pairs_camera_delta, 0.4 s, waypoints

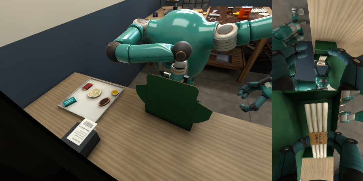R 185 27 639, 7 73 68, 54 -60 59, 43, tips 0 -28 145, 12 32 146, -12 32 147. L 431 46 540, -37 50 78, -47 62 -62, 49, tips 0 34 130, 12 -32 130, -12 -32 130. Base. Camera 576, -8 -73 -67

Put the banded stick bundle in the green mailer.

R: position x=+4 y=+38 z=+24 rotation rx=-0.4 ry=+0.2 rz=-0.2 grip=-15 thumb thumb_x=+0 thumb_y=+10 thumb_z=-3 index index_x=+0 index_y=-8 index_z=-1 middle middle_x=+0 middle_y=-9 middle_z=-1 | L: position x=+0 y=+0 z=+0 grip=+1 thumb thumb_x=+0 thumb_y=+0 thumb_z=+0 index index_x=+0 index_y=+0 index_z=+0 middle middle_x=+0 middle_y=+0 middle_z=+0 | base forward=+0 left=+0 turn_left=+0.0
